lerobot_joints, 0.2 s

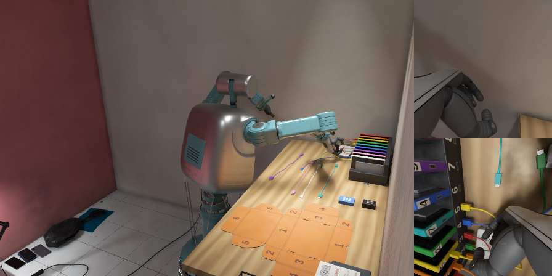R joints 122 41 -124 104 -137 61 96, 692 -278 83, 97 -21 -9, -10 -2 -99, 10, tips 17 29 107, 17 65 108, 6 43 74. L joints 141 31 -112 129 -113 96 -7, 549 152 189, 57 -25 -79, -40 -92 0, 10, tips 17 -29 106, 17 -65 108, 6 -43 74. Torso joints 154. Base. Camera -854 -1411 804, 47 81 -34, 85 -52 -5
{"right_j1.pos": 122.3, "right_j2.pos": 40.5, "right_j3.pos": -124.3, "right_j4.pos": 104.1, "right_j5.pos": -137.2, "right_j6.pos": 60.7, "right_j7.pos": 96.1, "right_grip.pos": 11, "right_thumb_x.pos": 17.3, "right_thumb_y.pos": 28.8, "right_thumb_z.pos": 106.6, "right_index_x.pos": 17.4, "right_index_y.pos": 65.3, "right_index_z.pos": 108.3, "right_middle_x.pos": 5.8, "right_middle_y.pos": 43.0, "right_middle_z.pos": 73.8, "left_j1.pos": 140.8, "left_j2.pos": 31.3, "left_j3.pos": -112.1, "left_j4.pos": 128.8, "left_j5.pos": -113.2, "left_j6.pos": 95.8, "left_j7.pos": -7.0, "left_grip.pos": 11, "left_thumb_x.pos": 17.4, "left_thumb_y.pos": -28.9, "left_thumb_z.pos": 106.5, "left_index_x.pos": 17.4, "left_index_y.pos": -65.1, "left_index_z.pos": 107.8, "left_middle_x.pos": 6.4, "left_middle_y.pos": -43.2, "left_middle_z.pos": 74.3, "t1.pos": 154.1, "forward.pos": 0.0, "left.pos": 0.0, "turn_left.pos": 0.0}

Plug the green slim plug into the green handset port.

{"right_j1.pos": 124.3, "right_j2.pos": 34.4, "right_j3.pos": -122.4, "right_j4.pos": 98.7, "right_j5.pos": -116.6, "right_j6.pos": 70.3, "right_j7.pos": 89.6, "right_grip.pos": 11, "right_thumb_x.pos": 17.3, "right_thumb_y.pos": 28.6, "right_thumb_z.pos": 106.6, "right_index_x.pos": 17.1, "right_index_y.pos": 65.3, "right_index_z.pos": 108.1, "right_middle_x.pos": 6.2, "right_middle_y.pos": 43.3, "right_middle_z.pos": 73.8, "left_j1.pos": 140.9, "left_j2.pos": 31.3, "left_j3.pos": -112.1, "left_j4.pos": 128.8, "left_j5.pos": -113.1, "left_j6.pos": 95.9, "left_j7.pos": -7.0, "left_grip.pos": 11, "left_thumb_x.pos": 17.4, "left_thumb_y.pos": -28.8, "left_thumb_z.pos": 106.5, "left_index_x.pos": 17.2, "left_index_y.pos": -65.4, "left_index_z.pos": 108.3, "left_middle_x.pos": 6.4, "left_middle_y.pos": -43.3, "left_middle_z.pos": 74.5, "t1.pos": 153.9, "forward.pos": 0.1, "left.pos": -0.1, "turn_left.pos": 0.0}
